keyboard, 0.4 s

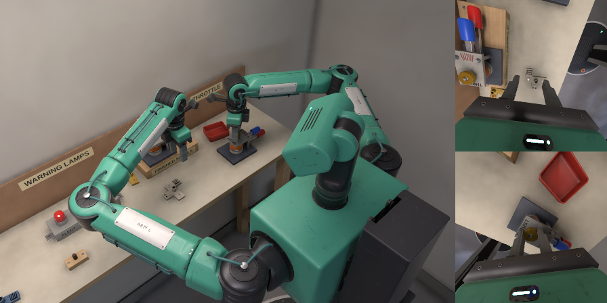R 10 958 1084, 0 100 0, 17 0 98, 27. L -179 908 947, 1 100 1, 64 0 -77, 50. Base. Camera 1041, -1 69 72, 100 2 0

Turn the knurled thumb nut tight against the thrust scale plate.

R> d1 f1 e25 x27
